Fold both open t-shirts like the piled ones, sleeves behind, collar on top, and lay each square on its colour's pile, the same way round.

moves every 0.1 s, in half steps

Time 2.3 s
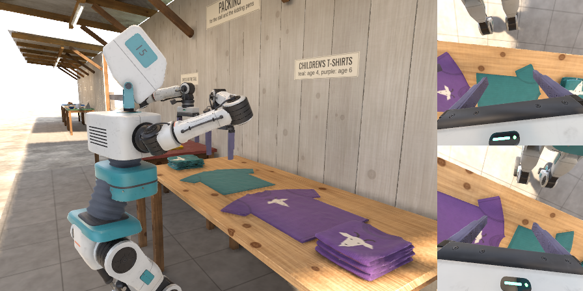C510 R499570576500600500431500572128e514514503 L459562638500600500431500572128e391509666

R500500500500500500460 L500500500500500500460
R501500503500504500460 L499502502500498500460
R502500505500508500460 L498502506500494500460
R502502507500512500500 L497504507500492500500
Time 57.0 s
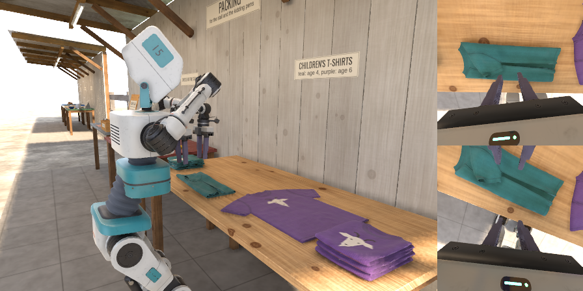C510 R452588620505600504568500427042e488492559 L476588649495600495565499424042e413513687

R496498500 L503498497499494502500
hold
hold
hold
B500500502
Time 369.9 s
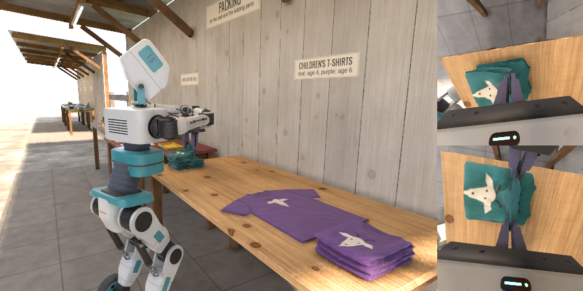C510 R458596742496600507587500549007e481535665 L442596770504600492587500549007e368525750

R514516508 L512516507
R511518506 L511516506
R509518505 L510518508
R507520505 L509520505
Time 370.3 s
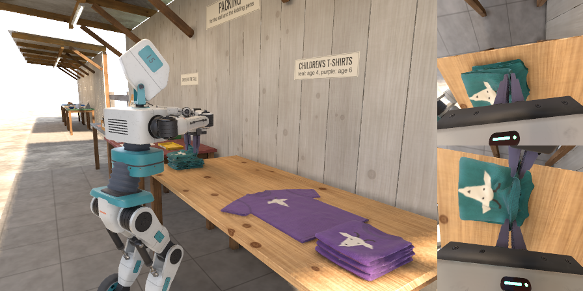C510 R461600743496600507587500549007e481537665 L445600771504600492587500549007e371528749

R505520504 L506520502
R504516501 L504516501
R502512501 L501512503
R502506501 L501508503
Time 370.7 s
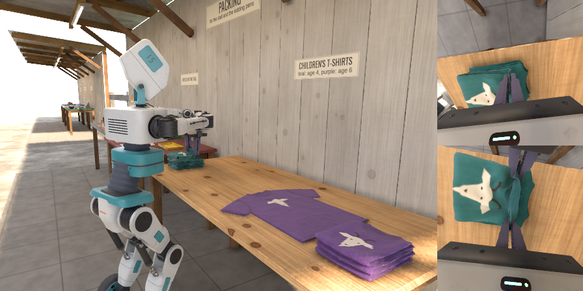C510 R461603743496600507587500549007e480539666 L445603771504600493587500549007e373530749

hold
L500500500
R500500500
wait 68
R500500500502498494500 L500500500504498495500
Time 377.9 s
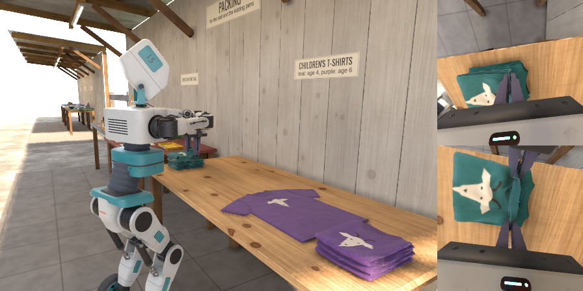C510 R461604744496600507587500549007e480539666 L445604771504600493587500549007e373530749

R500500500504498489500 L500498500508496490500
R500500500508500484500 L500498500510498485500
R500498500512500481500 L500498500512498481500e444488513
R500498500513500477500 L500498500511498476500
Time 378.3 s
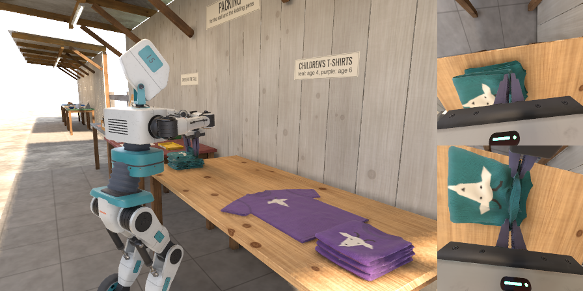C510 R461603744507599513586487549007e482537664 L445603771515599501585487551007e363528752

R500498500514500475497 L502496501512500475500
R500498500514502475500 L501498503514500475500
R500498500516502476500 L500498500514498475500
R500498500514500475500 L500498500514498473500
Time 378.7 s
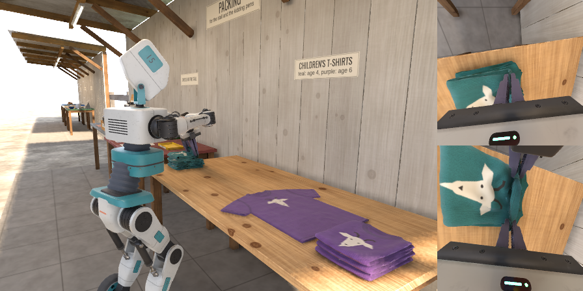C510 R461603744526594524582466546007e483534664 L445603772533594511580466549007e349528754

R502498501514502475500 L500498500514500473500
R500500500513502477500 L500498500513500477500
R500498500513500477500 L500500500510498478500
R500498500509500482500 L500500500509498482500e467506498
